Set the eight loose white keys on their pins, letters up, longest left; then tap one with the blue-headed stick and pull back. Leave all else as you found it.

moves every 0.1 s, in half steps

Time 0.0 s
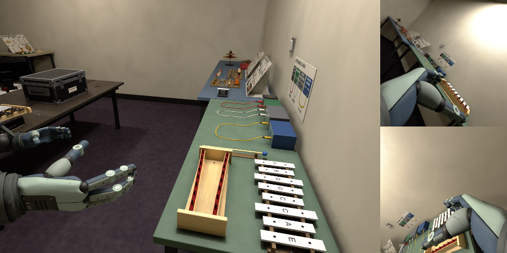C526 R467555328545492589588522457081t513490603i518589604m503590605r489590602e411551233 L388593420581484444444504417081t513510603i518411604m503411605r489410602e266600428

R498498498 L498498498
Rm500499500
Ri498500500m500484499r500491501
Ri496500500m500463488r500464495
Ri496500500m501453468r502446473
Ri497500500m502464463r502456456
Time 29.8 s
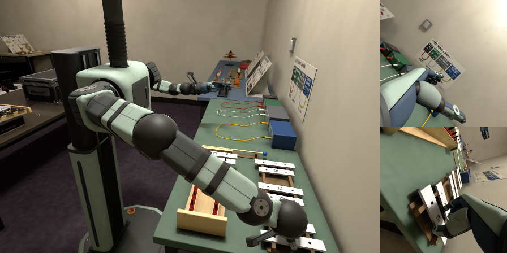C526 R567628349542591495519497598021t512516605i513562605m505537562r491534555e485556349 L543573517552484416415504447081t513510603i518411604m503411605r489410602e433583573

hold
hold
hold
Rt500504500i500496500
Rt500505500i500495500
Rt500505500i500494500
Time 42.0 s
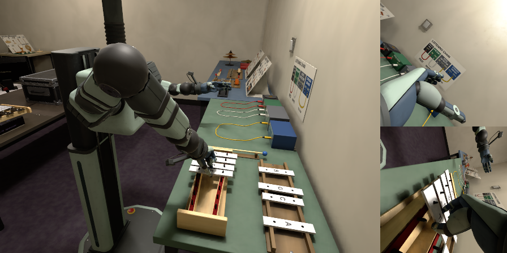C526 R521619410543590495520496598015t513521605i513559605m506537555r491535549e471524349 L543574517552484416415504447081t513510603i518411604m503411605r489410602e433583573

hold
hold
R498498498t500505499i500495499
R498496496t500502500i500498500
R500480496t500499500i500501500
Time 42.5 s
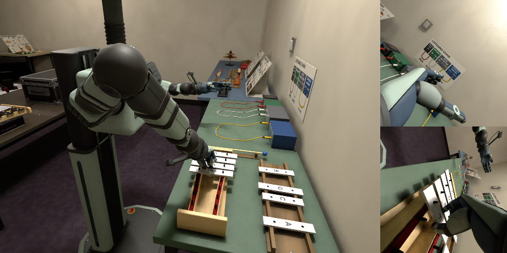C526 R521619410543590495519496598015t513521605i512560606m506537555r491535549e471524349 L543574517552484416415504447081t513510603i518411604m503411605r489410602e433583573

R508464497
R540460491500502500500t500499500
R573468485t500496500i500502500m500500502r500500501
R597482481500502502500m500500504r500499503
R605494479m500500505r500499504
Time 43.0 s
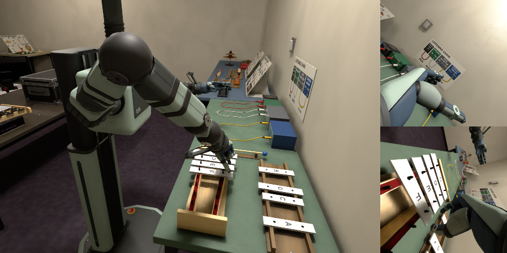C526 R538612407542590494521497598020t513517605i513562605m506536558r491534551e473520354 L543574517552484416415504447081t513510603i518411604m503411605r489410602e433583573

R607498479m500500505r500499504
R605498481r500500503
R603500479500502500500r500500502
R603504481
R595524482500502498500
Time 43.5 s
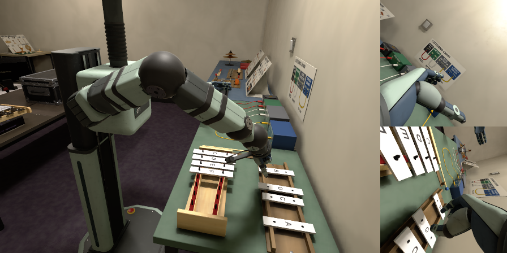C526 R567613401541591493521497598021t513516605i513562605m506536562r491534555e487528362 L543574517552484416415504447081t513510603i518411604m503411605r489410602e433583573

R583542484500502498500
R555546488
R530538492m500500501
R510518495
R500504498
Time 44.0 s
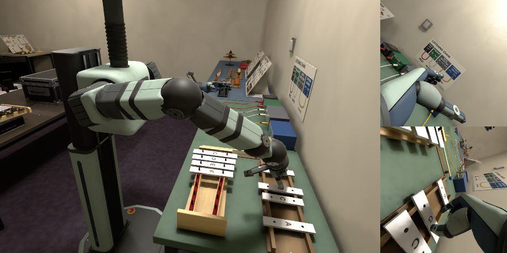C526 R578623399542591493522498598021t513516605i513562605m506536562r491534555e496542368 L543574517552484416415504447081t513510603i518411604m503411605r489410602e433583573

hold
hold
R500510494500502500500
R501522492
R501524492
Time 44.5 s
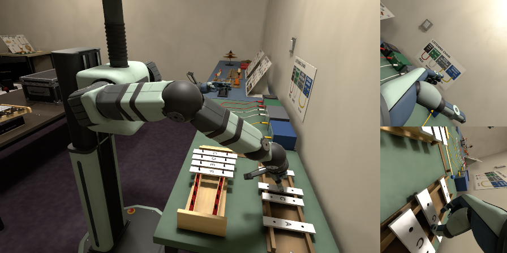C526 R578625398542591492523498597021t513516605i513562605m506536563r491534555e496544368 L543574517552484416415504447081t513510603i518411604m503411605r489410602e433583573

R498522496500500498500
R498514498
R498508500
R498504500
hold
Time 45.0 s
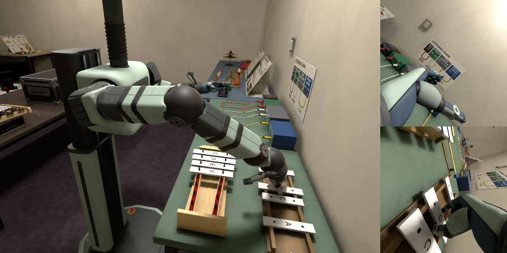C526 R578629398542590492523498597021t513516605i513562605m506536563r491534555e497546368 L543574517552484416415504447081t513510603i518411604m503411605r489410602e433583573

R498498498
hold
Rt500503500i500498500
Rt500506500i500494500
hold
Rt500506500i500494500
Rt500504499i500496499m500500499
Rt500507498i501493498m500500497r500500498
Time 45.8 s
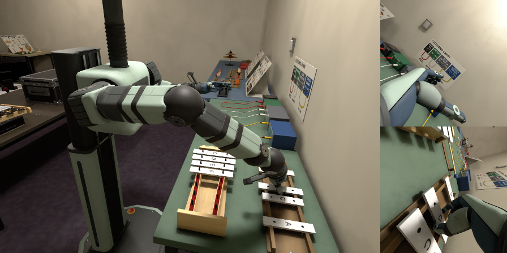C526 R578629397542590492523498597015t513520605i512559606m506536562r491534555e497546368 L543574517552484416415504447081t513510603i518411604m503411605r489410602e433583573

R498496498e500506494
R496484498t500509498i501491498m500500497r500500497
R490466499m500500497
R480440499
R464424500m500500497r500500498
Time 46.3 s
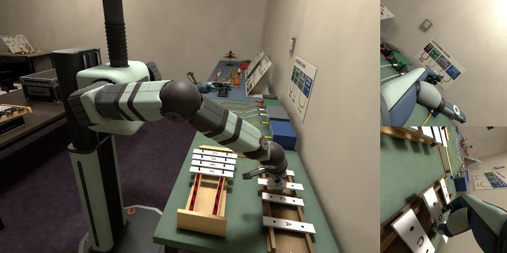C526 R577622398542590492523498597015t512520605i512558605m506537558r491534552e495541366 L543574517552484416415504447081t513510603i518411604m503411605r489410602e433583573

R440430500
R420450501
R408472502500498500500t501509498m500501499r500501498
R402490501e443464464
R400498501e443472464
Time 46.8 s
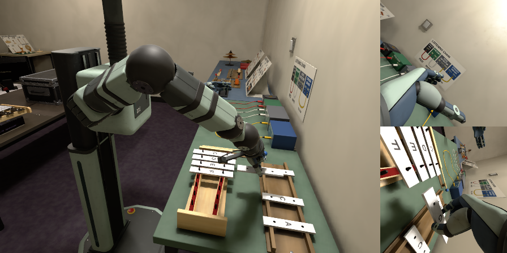C526 R558611399543590493522497597015t512520605i512558605m506537555r491535550e480524357 L543574517552484416415504447081t513510603i518411604m503411605r489410602e433583573

R398500503498498502500e444476468
R398500503
R398500505
R402502505
R408508502500498500500
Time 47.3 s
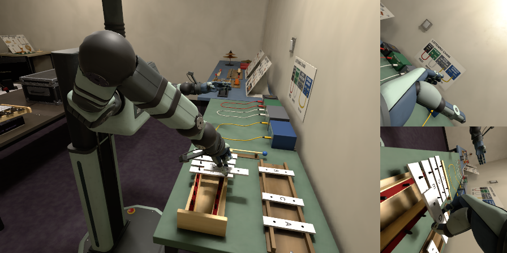C526 R531611400543590493521498598015t513520605i512558605m506538555r491535549e464519349 L543573517552484416415504447081t513510603i518411604m503411605r489410602e433583573

R434514502
R460516501
R482510501
hold
hold
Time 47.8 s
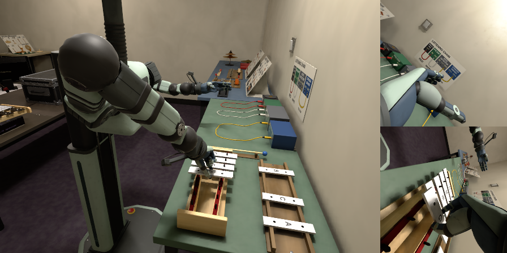C526 R519614401543590493521497598015t513520605i512558605m506538555r491535549e460520345 L543574517552484416415504447081t513510603i518411604m503411605r489410602e433583573

hold
R498500498
R498504498
R498506500500498502500
R498506500
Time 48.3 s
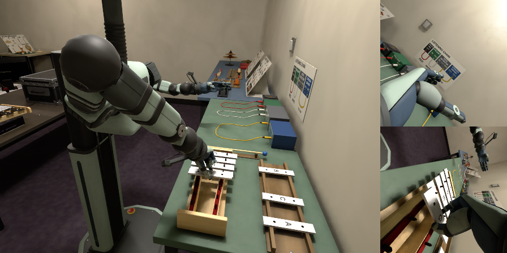C526 R519615401542590494520498598015t513520605i512558605m506538555r491535549e460521345 L543573517552484416415504447081t513510603i518411604m503411605r489410602e433583573

R496508500
R496508500
R498508500
R498510500500498500500
R498510500
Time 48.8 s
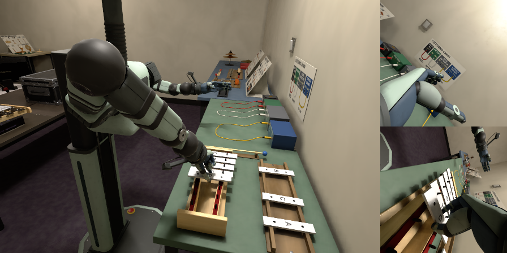C526 R518618401542591494519498598015t513520605i512558605m506538555r491535549e462522345 L543574517552484416415504447081t513510603i518411604m503411605r489410602e433583573

R498508500
R498508500
R498510500
R498508500
R498504500
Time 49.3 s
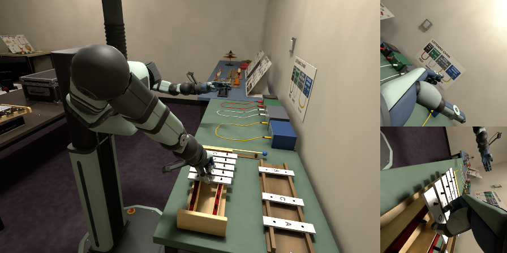C526 R519620401542591494519498598015t513520605i512558605m506538555r491535549e464524345 L543573517552484416415504447081t513510603i518411604m503411605r489410602e433583573

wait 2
R498500498t500504499i501496499
R498498498t500501500i501500500
R500484496t500499500i500501500
R506468494
R526460476t500499500i499500500
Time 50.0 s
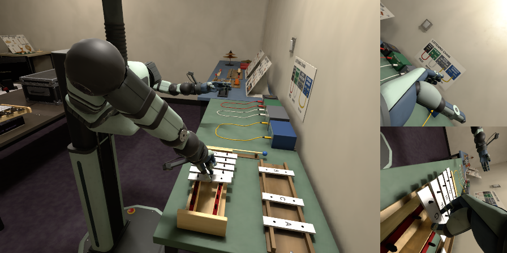C526 R520616400542591494519498598017t513519605i512560605m506538555r491535549e462522345 L543573517552484416415504447081t513510603i518411604m503411605r489410602e433583573

R551462458t500498500i500501500
R570476445t500497500i500503500m500499503r500499503
R580490440m500500505r500499505
R582498438i500501500
R580498438m500500504r500500504e534530500
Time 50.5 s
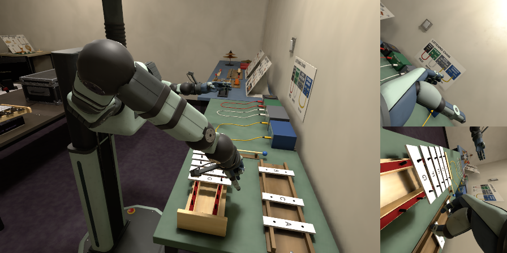C526 R540612385542591494519498598021t513516605i512562605m506537560r491534553e466522347 L543574517552484416415504447081t513510603i518411604m503411605r489410602e434583573

R580498438e538534501
R580498436502502498500
R580502438m499500501
R578508441
R571528447500500500500
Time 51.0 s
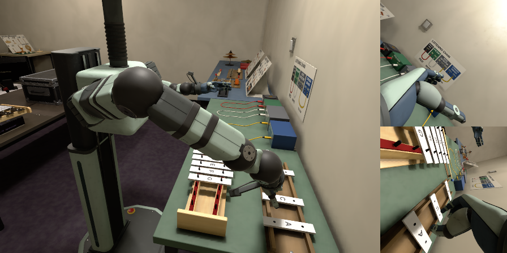C526 R560613369542591494519497598021t513516605i512562605m505537562r491534555e478533349 L543574517552484416415504447081t513510603i518411604m503411605r489410602e433583573

R559546456
R540546469500500498500
R521534483
R508518493
hold
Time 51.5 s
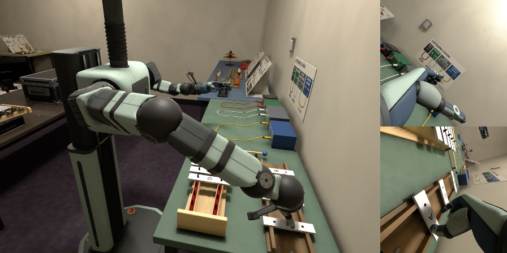C526 R570623362542591494519498598021t513516605i512562606m505537562r491534555e486548352 L543573517552484416415504447081t513510603i518411604m503411605r489410602e433583573

hold
hold
R496510498
R496520496502502500500
R496522496
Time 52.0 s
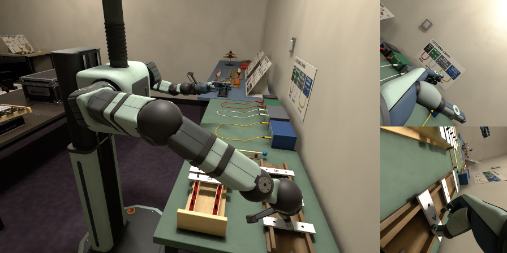C526 R570625361542591494519497598021t513516605i512562606m505537562r491534555e486549352 L543574517552484416415504447081t513510603i518411604m503411605r489410602e433583573

R498518498
R498514500
R498508502
hold
R498500500
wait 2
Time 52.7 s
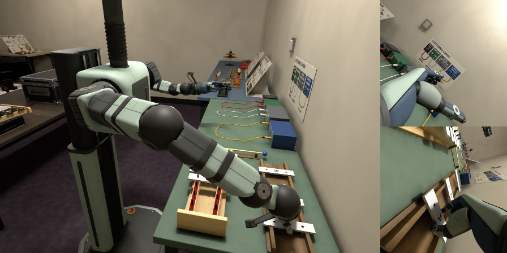C526 R570629361542591494520497598021t513516605i512562606m505537562r491534555e487552352 L543574517552484416415504447081t513510603i518411604m503411605r489410602e433583573

Rt500502500i500497500
Rt500505500i500494500
Rt500505500i500494500
Rt500505500i500494500
Rt500503499i501496499
Rt500507498i501492498m500500498r500500498
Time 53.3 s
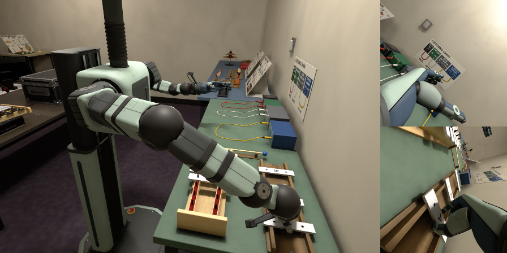C526 R570629361542591494520497598016t513519605i512558606m505537562r491534555e487552352 L543574517552484416415504447081t513510603i518411604m503411605r489410602e433583573

R496496500i501493498m500500497
R496482500t501508498i501492498r500500497
R492464503t501508499m500500497
R480440507r500500498
R467422516
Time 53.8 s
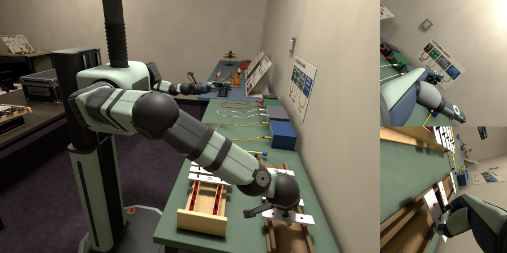C526 R567620363542590494520497598016t513519605i513557605m505537558r491534552e485545351 L543574517552484416415504447081t513510603i518411604m503411605r489410602e433583573

R446428528498500500500m500500497r500500498
R426450537e443428482
R415474542e438446478
R411492546r500501499
R409500548
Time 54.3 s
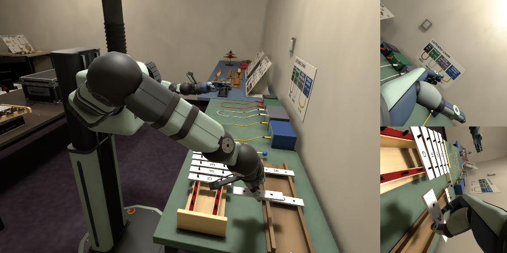C526 R547611374542590494520497598015t513519605i513557605m505537555r491535550e469527346 L543573517552484416415504447081t513510603i518411604m503411605r489410602e433583573

R409500548
R409500548
R409500548498500500500
R413504546e453490487
R419508544500500502500
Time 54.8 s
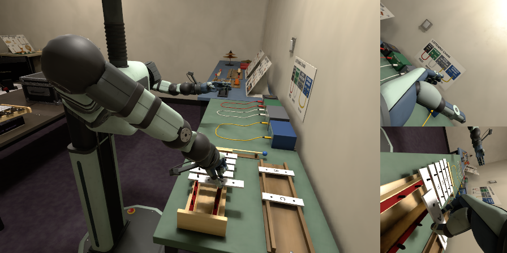C526 R525611386543590494520498598015t513519605i513557605m505537555r491535549e455521343 L543573517552484416415504447081t513510603i518411604m503411605r489410602e433583573

R440514532
R463516521
R483512509
hold
hold
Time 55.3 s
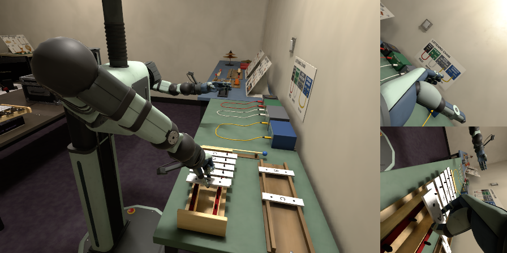C526 R516614391542591494520497598015t513519605i513557605m505537555r491535549e452521341 L543574517552484416415504447081t513510603i518411604m503411605r489410602e434583573

hold
hold
R500502502
R500506504500502500500
R498506504
R498506502
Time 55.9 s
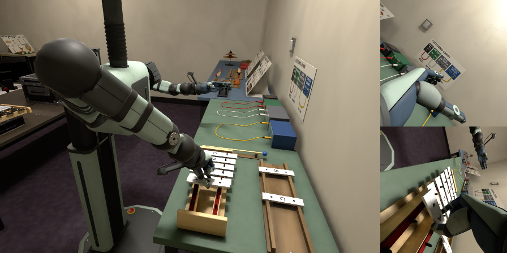C526 R517615392542591494521497598015t513519605i513557605m505537555r491535549e453522341 L543574517552484416415504447081t513510603i518411604m503411605r489410602e433583573

R498506500
R498508500
R498510500
R498510500
R498508500
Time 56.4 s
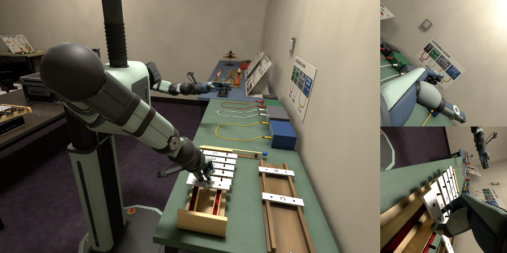C526 R517617392542591494521497598015t513519605i513557605m505537555r491535549e455524341 L543574517552484416415504447081t513510603i518411604m503411605r489410602e433583573

R498508500
R498510500
R498508500
hold
hold
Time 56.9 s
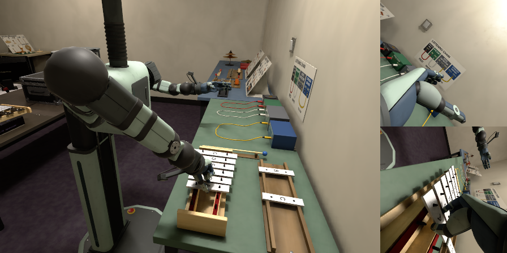C526 R517620392542591494521497598016t513519605i513557605m505537555r491535549e456525341 L543573517552484416415504447081t513510603i518411604m503411605r489410602e433583573

R498500500t500506499i500495499
R498498498t500502500i500498500
R500484500t500499500i500501500
R506468504
R529460514t500499500i500501500
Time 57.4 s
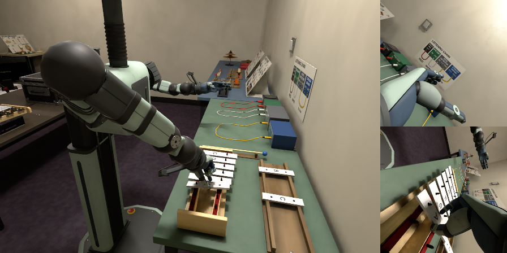C526 R518616393542591494521497598017t513518605i513558605m505537555r491535549e455523341 L543573517552484416415504447081t513510603i518411604m503411605r489410602e433583573

R556462528t500499500i500501500
R579476539t500498500i500504500m500500503r500499503
R587490544500498498500m500500505r500499504
R589496546t500499500m500500505r500499504
R587498546502498498500m500500504r500500503
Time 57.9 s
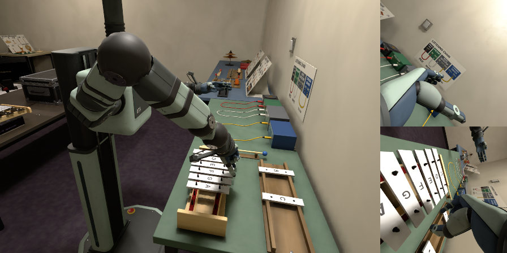C526 R538611402542591493520498598021t513516605i513562605m505537559r492534553e472520353 L544574517552484416415504447081t513510603i518411604m503411605r489410602e434583573

R587498546r500500502
R587498546t500501500m500500502
R589498546r500500501
R589498544502498498500
R587502542502498496500
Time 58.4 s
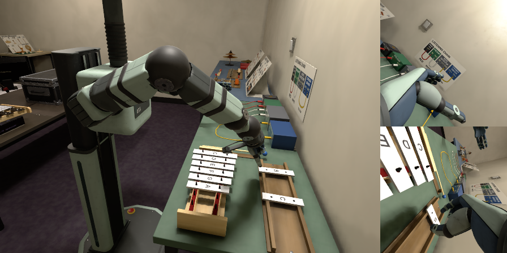C526 R565612415542591494519497598020t513517605i513562605m505536562r492534555e489526368 L543574517552484416415504447081t513510603i518411604m503411605r489410602e433583573

R585510542
R577528539
R562544532
R540544521500498498500
R521534511
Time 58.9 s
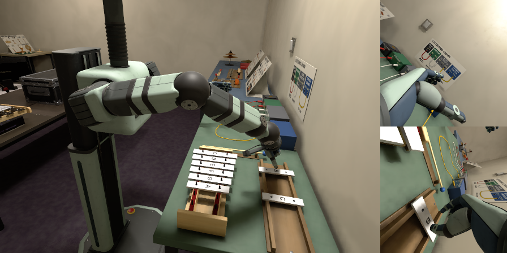C526 R582620423543590494518498598020t513517605i513562605m505536562r492534555e501541381 L544574518552484416415504447081t513510603i518411604m503411605r489410602e433583573

R506516502
R500504498
hold
hold
R501512492500502498500
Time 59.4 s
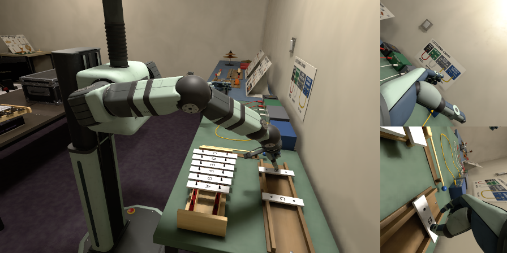C526 R583623423544590494518498598020t513517605i513562605m505536562r492534555e502544382 L543574517552484416415504447081t513510603i518411604m503411605r489410602e433583573

R505524486
R503526488
R502520496
R498516500
R498508498
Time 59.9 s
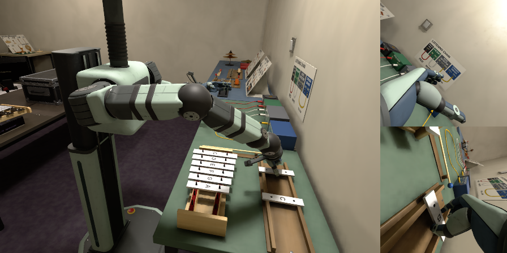C526 R584629422544590494519498598020t513517605i513562605m505536562r492534555e503549383 L543574517552484416415504447081t513510603i518411604m503411605r489410602e433583573

hold
R496500498
hold
hold
Rt500503500i500498500
Rt500506500i500495500
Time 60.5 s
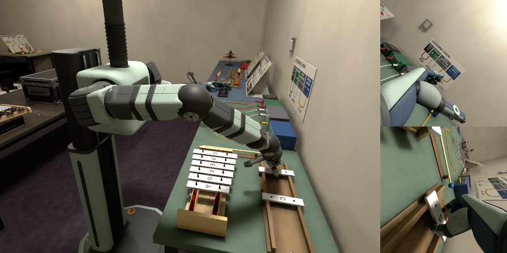C526 R584629422544590494519498598018t513518605i513562605m505536562r492534555e503549383 L543574517552484416415504447081t513510603i518411604m503411605r489410602e433583573

hold
Rt500506500i500495500
Rt500504499i500496499
Rt500507498i501493498m500500498r500500498
R498496498m500500497
R496480498t500509498i501492499r500500497
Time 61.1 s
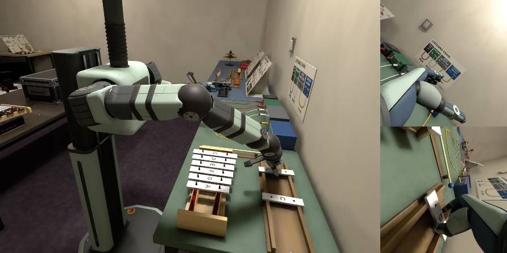C526 R584629422544590494519498598015t513521605i513559605m505537560r492534554e503549383 L543574517552484416415504447081t513510603i518411604m503411605r489410602e433583573

R492458495m500500497e491474485
R477432486r500500498
R460418475500502500500
R437430462m500500498r500500498
R417456452
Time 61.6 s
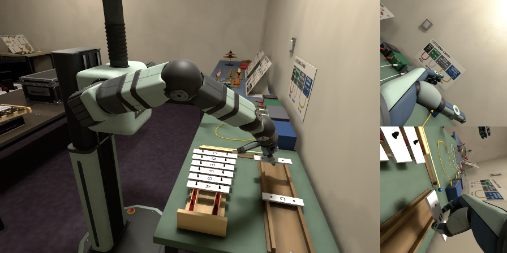C526 R576613417544589493520498598014t513521605i513559606m505537557r492534551e496533374 L543574517552484416415504447081t513510603i518411604m503411605r489410602e433583573

R406480444
R404494442m500501499r500501499
R404500442
R404500442e432478438
R402500442498500502500e426484441
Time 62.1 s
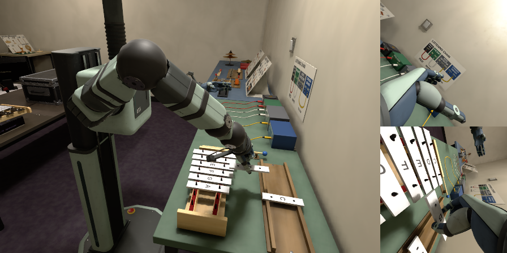C526 R548610401544589494520497598015t513521605i513559606m505537555r492535550e478523357 L543574517552484416415504447081t513510603i518411604m503411605r489410602e433583573

R402500442
R400500443
R402500440
R404502442498502502500
R408506448
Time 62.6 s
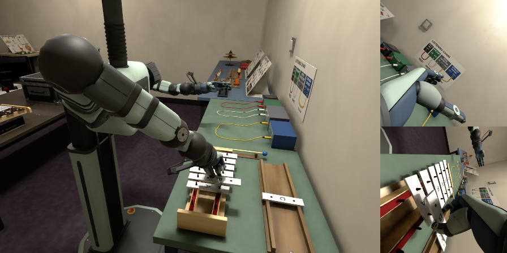C526 R522611387544590493520497598015t513521605i513559606m505538555r492535550e454521343 L543573517552484416415504447081t513510603i518411604m503411605r489410602e433583573

R431516463
R458520475
R481514487
hold
R498500500t501508498r500501499
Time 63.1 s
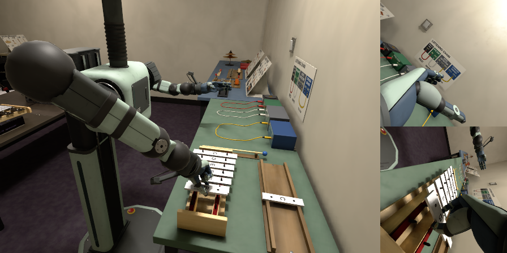C526 R514614383544590494520497598015t513521605i513559606m505538555r492535550e444523339 L543574517552484416415504447081t513510603i518411604m503411605r489410602e434583573

hold
hold
R498502498502500500500
R500504496
R498506496504500500500
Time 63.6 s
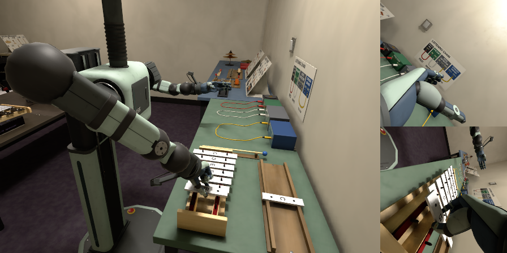C526 R514615382544590494520496598015t513521604i513559606m505538555r491536549e444523338 L543573517552484416415504447081t513510603i518411604m503411605r489410602e433583573

R498506498
R498506500502500498500
R498508502
R498510502
R498510500
